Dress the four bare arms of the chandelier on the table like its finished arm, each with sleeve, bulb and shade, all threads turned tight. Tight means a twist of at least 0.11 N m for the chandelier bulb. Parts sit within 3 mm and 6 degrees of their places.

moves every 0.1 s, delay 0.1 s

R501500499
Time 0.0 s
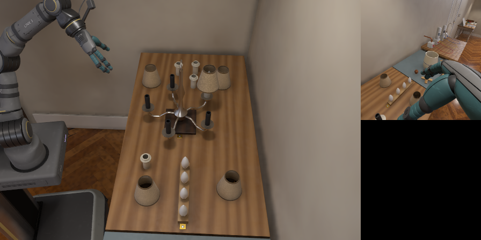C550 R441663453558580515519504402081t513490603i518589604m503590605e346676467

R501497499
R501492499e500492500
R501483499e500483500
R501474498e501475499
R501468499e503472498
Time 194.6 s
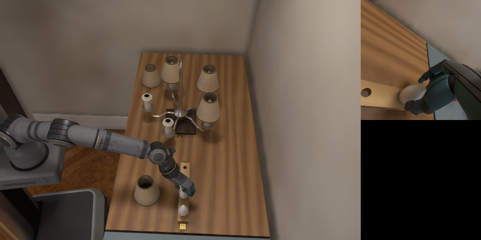C550 R505773394500600500585500447028t513512605i513567606m505537562e405705410

Rt500506500i500494500
hold
Rt500505500i500494500
Rt500506500i500494500
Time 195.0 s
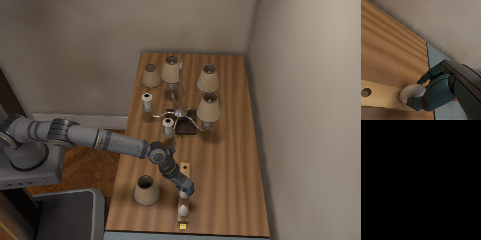C550 R505773394500600500585500447016t513519605i513560606m505537562e405705410

Rt500501499i500498499
Rt500505498i500495498m500500499
Rt501509497i501491497m500500497
Rt501513497i501489497
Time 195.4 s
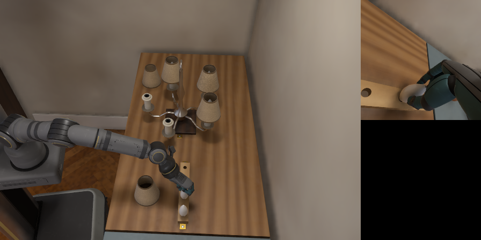C550 R505773394500600500585500447014t513521605i513558606m505537562e405705410

Rt501512497m500500497
R499496500m500500497
R499491499
R499481499m500500497
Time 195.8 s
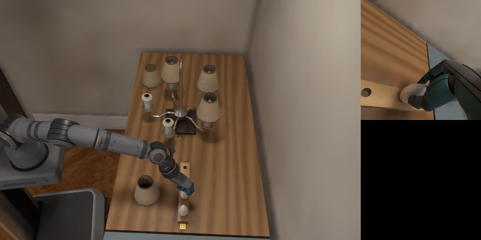C550 R505773394500600500585500447012t513522604i513557605m505537559e405705410

R500470499
R500460504
R498453512500499500500m500500498
R496450522500498500500
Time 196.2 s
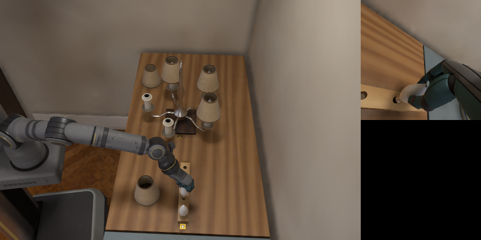C550 R504764394500600500585500448012t513522604i512557605m505537556e404702410

R495448531500497500500
R495448538t500510498m500501498
R495449543500498500500
R494452547500498500500
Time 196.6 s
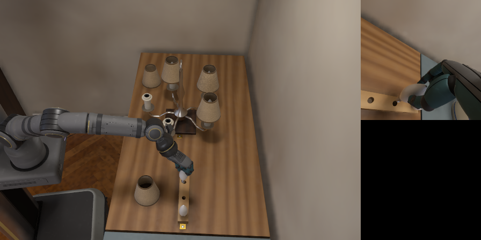C550 R503748403500600500586500450012t513522604i512557605m505537554e401694413

R493456550500497500500
R490463553500497500500
R488469556500497500500e493486525
R485476559500497500500e491486524
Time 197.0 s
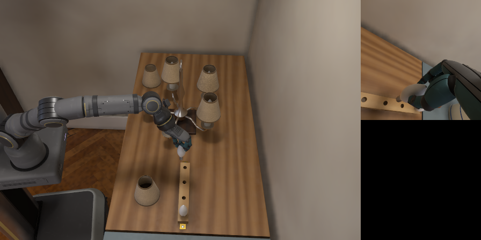C550 R501732420500600500588500452013t512522605i512557605m505538553e399689419

R483483561500496500500e491487523
R481490562500495501500e490487520
R480496562500495501500
R480500557500495501500
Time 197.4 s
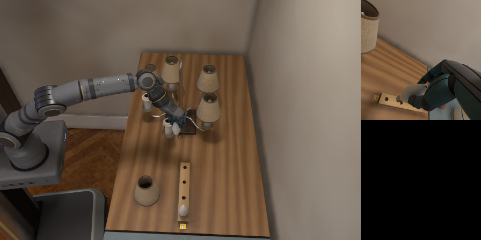C550 R496726440500600500590499456013t512522605i512557605m505538553e395684427

R482503550501495500500
R486504538501496500500
R490504527501496500500
R494504515
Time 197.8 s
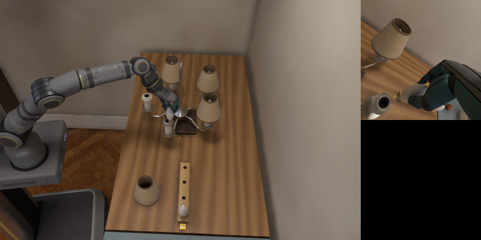C550 R490726456500600500592500461013t512522605i512557605m505538553e393681432

hold
hold
hold
hold
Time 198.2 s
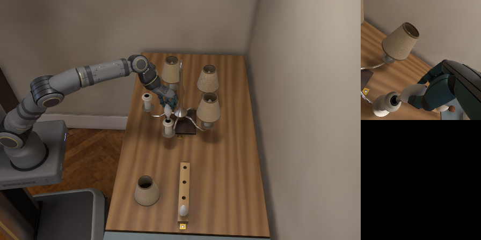C550 R488727462500600500593500463013t512522605i512557605m505538553e392681433

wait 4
R500500499
R500502498501500499500
R499504498502500499500
R499506498502500499500
R499506499
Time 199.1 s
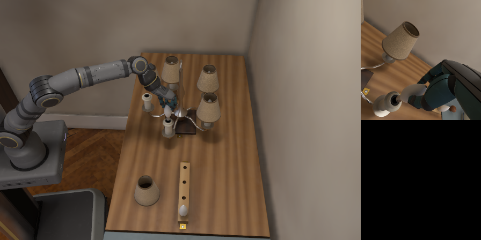C550 R488728461501600501593500463013t512522605i512557605m505538553e392680433

R500507499
R501507499
R501508500
R500507500
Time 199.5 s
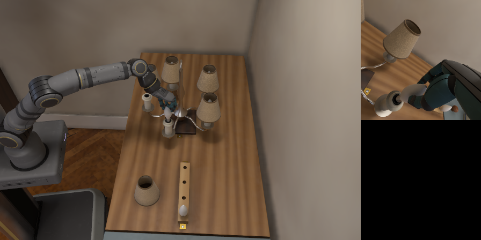C550 R488730461501600502593500463013t512522605i512557605m505538553e392680432

R500507500
R500506499
R500507499
R500506499t499511497
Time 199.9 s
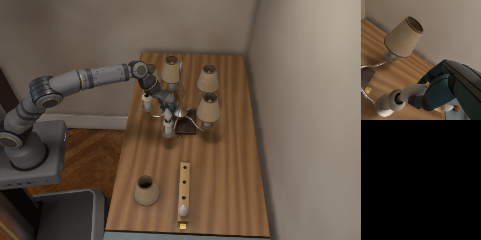C550 R488733461501600502593500463013t512522605i512557605m505538553e392680432

R500505499
R500499499
hold
R501499499
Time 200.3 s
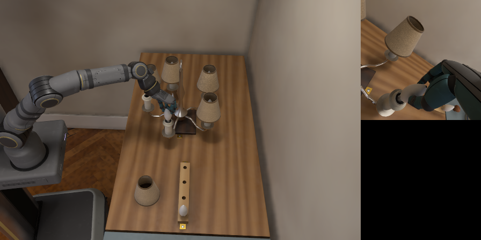C550 R488734462501600502593500463013t512522604i512556605m505538553e392680432

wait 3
Rt501508498i501493498m500500501
Rt500497500i500503500m500500502
Rt499495500i501505500
Rt494497500i506504500m500500502
R500500499t488501500i511500500m500500502
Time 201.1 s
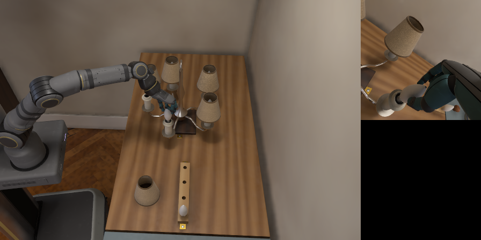C550 R488734461501600502593500463018t512518604i513559605m505538555e392680432

Rt485506500i514494500
Rt489508500i511492500m500500502
Rt496509500i504491500
Rt505512499i496489498
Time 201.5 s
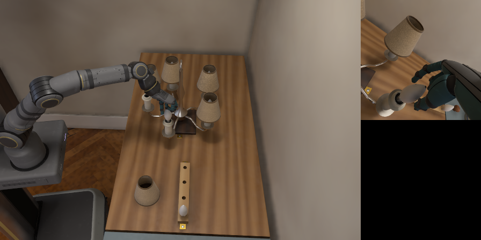C550 R488734461501600502593500463011t497523605i528554605m505538557e392680432

Rt510513499i493488497m500500501
Rt511508500i494491497
Ri494492497
Rt511507499
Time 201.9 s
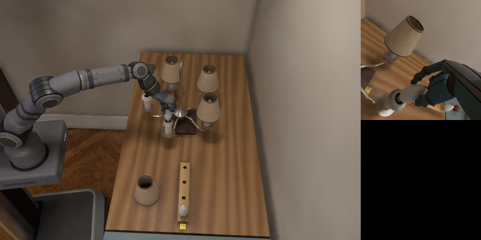C550 R488734461501600502593500463004t499528605i525550605m505538558e392680432

Rt511507498i494492496
Rt512508498i494492496
Rt512509497i493491496
Rt512510497i494491496m500500501
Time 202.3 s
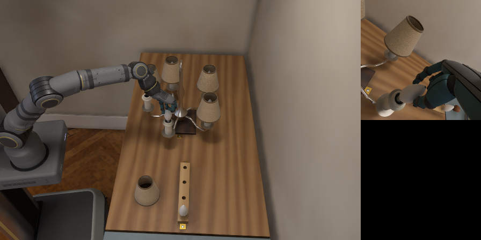C550 R488734461501600502593500463009t503524605i521553605m505538558e392680432

Rt512511497i495490497
Ri497489497
Rt504500500i496502500
Rt502497500i498504500
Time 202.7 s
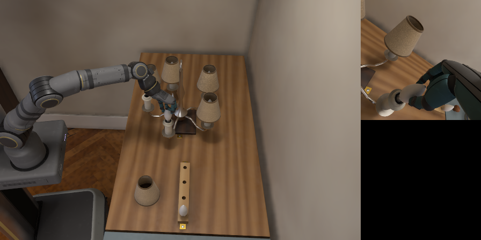C550 R488734461501600502593500463013t510521605i514555605m505538559e392680432

Rt501496499i499505499
Rt497498499i503503499
Rt491500500i509500500
Rt486505500i513496500
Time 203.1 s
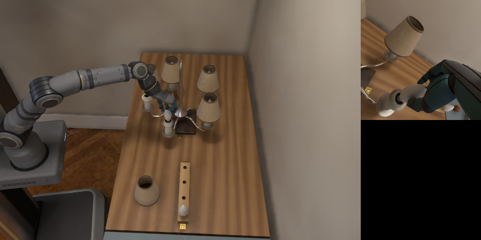C550 R488734462501600502593500463019t511518604i513560604m505538559e392680432

Rt486507500i513493501
Rt493509500i507492500
Rt502511500i500490499
Rt509513499i494488497
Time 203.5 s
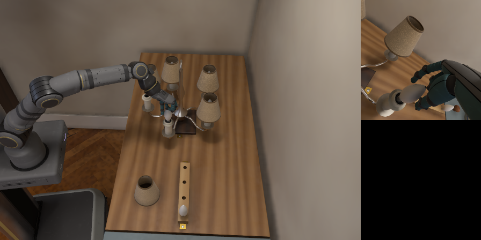C550 R488734461501600502593500463009t496524605i528553605m505538559e392680432

Rt510512499i493488497
Rt511507499i494492497
Ri494492497
Rt512506499i494492496
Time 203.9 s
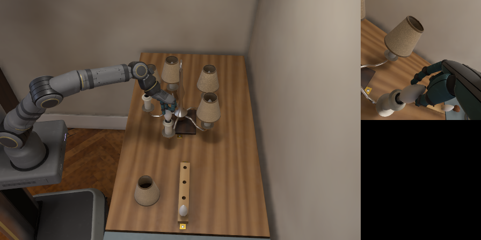C550 R488734461501600502593500463004t499528605i525550605m505538559e392680432

Rt512508498i494492496
Rt512509498i493492496
Rt512510497
Rt511511497i494491497
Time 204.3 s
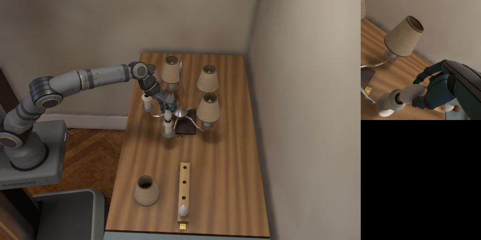C550 R488734461501600502593500463010t505523605i519554605m505538559e392680432

Rt510512496
hold
Rt503499500i498503500
Rt501496500i498506500
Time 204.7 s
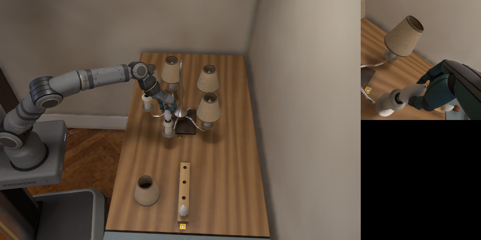C550 R488734461501600502593500463013t511521605i514555605m505538559e392680432

R500500500t499496500i500505500
Rt494499500i506502500
Rt488503500i512497500
Rt485507500i514494500
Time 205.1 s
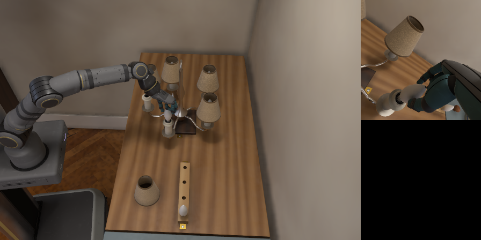C550 R488734462501600502593500463019t508518605i516560605m505538559e392680432

Rt490508499i510493499
Rt498510500i502491499
Rt506512500i495489498
Rt510513499i493487497
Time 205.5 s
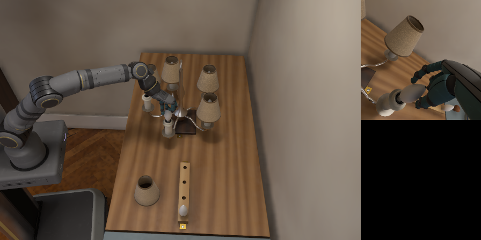C550 R488734461501600502593500463006t497526605i527551604m505538559e392680432

Rt510507499i494491497
Rt511506499i495492497
Ri494492497
R500500500t511507498i494492496
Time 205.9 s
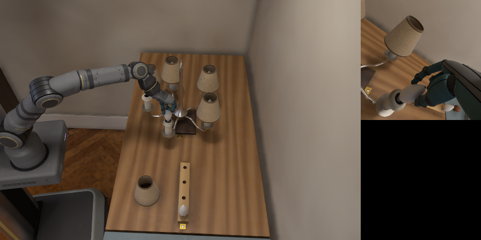C550 R488734461501600502593500463006t500526605i524551605m505538559e392680432

Rt511508498i493492496
Rt512509497
Rt512511497i495491496
Rt511512497i496490497
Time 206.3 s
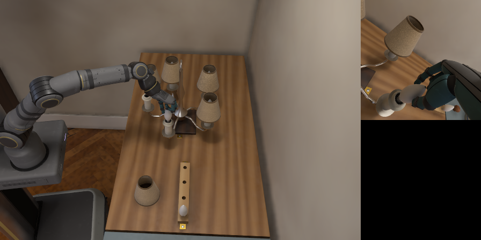C550 R488734461501600502593500463011t505522605i518554605m505538559e392680432

hold
Rt504499500i497502500
Rt502496500i498505500
Ri499505500
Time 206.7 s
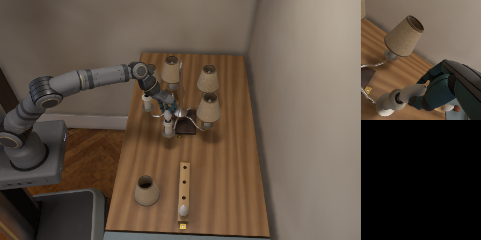C550 R488734461501600502593500463013t511521605i514556605m505538559e392680432

Rt497498500i504503500
Rt490501500i510499500
R500500499t486505500i514495500
Rt487507499i512493500
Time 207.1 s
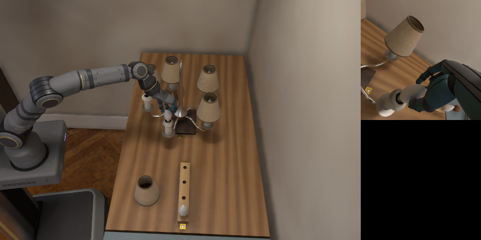C550 R488734462501600502593500463019t508518605i517560605m505538559e392680432

Rt494509499i505492499
Rt503511499i498490498
Rt509513499i493488497
Rt511508500
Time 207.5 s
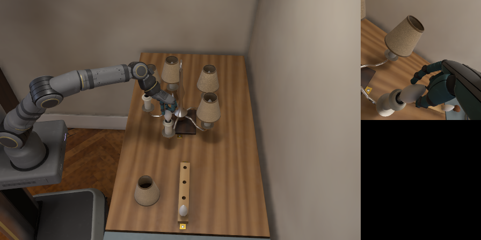C550 R488734462501600502593500463004t498527604i526550604m505538559e392680432

hold
Rt511506499i495492497
Rt511507499i494492497
Rt511508498i493492496
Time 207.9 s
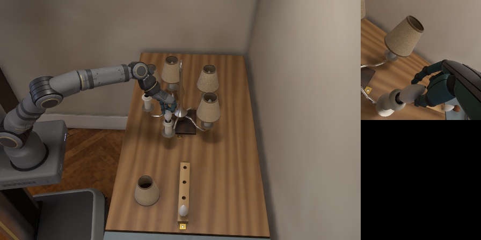C550 R488734461501600502593500463005t500527605i525551605m505538559e392680432

Rt512509497i493492496
Rt512510497i494491496
Rt512511497i495490497
Ri496490497
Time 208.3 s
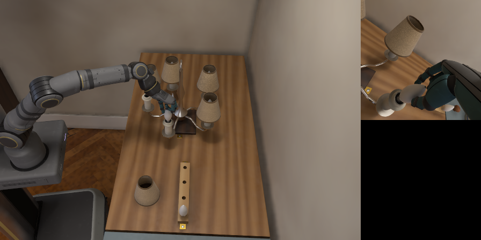C550 R488734461501600502593500463012t506522605i517555605m505538559e392680432

Rt504500500i496501500
Rt502498500i498503500
Rt501496500i500505500
Rt499497500i503504500
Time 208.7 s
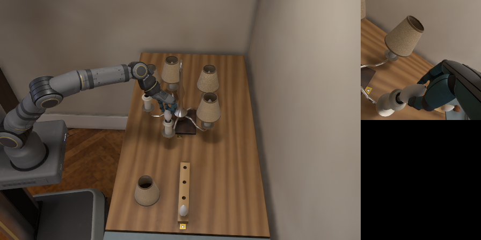C550 R488734461501600502593500463015t511520605i512557605m505538559e392680432

Rt493499500i508501500
Rt487503500i512497500
Rt485507499i513493499
Rt491509499i508492499
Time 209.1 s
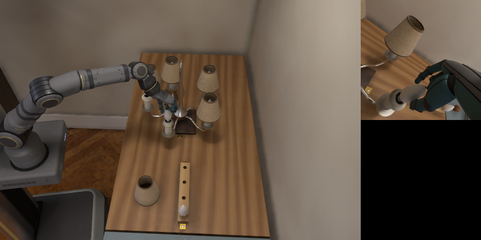C550 R488734462501600502593500463017t503519605i522559605m505538559e392680432

Rt500510500i501491499
Rt508512500i495489498
Rt510512499i493488497
Rt510507500i494492498
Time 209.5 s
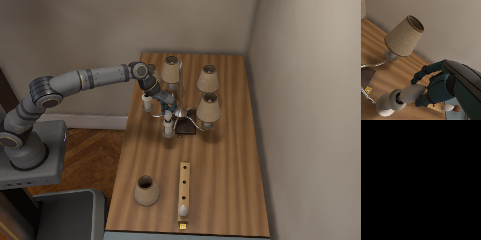C550 R488734461501600502593500463004t499528605i526550604m505538559e392680432

Rt510507499
Rt511507499i494492497
Rt511508498i494492496
Rt512508497i494492496
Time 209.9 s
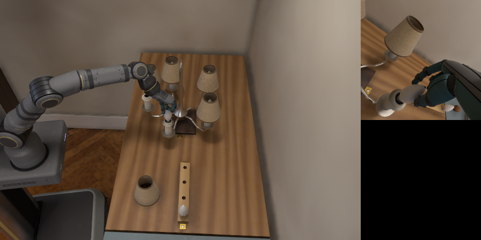C550 R488734461501600502593500463007t501525605i523552605m505538559e392680432

Rt512510497i494491496
Rt512511497i495491497
R500500500i495490497
Rt509513497
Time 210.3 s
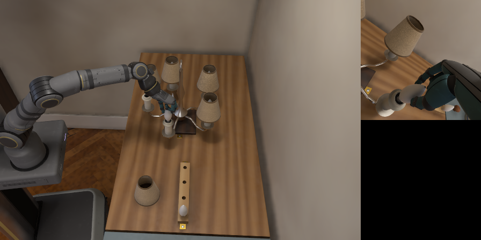C550 R488734461501600502593500463012t508522605i516555605m505538559e392680432

Rt503499500i497503500
Rt501496499i499505500
Ri501505500
Rt495498500i506503500
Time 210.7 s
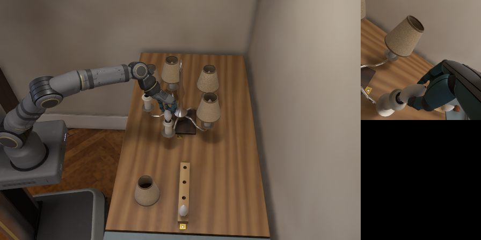C550 R488734461501600502593500463016t511520605i512557605m505538559e392680432

Rt489502500i511499500
R500500499t485506500i514494500
Rt489508500i511492500
Rt496509500i504491499
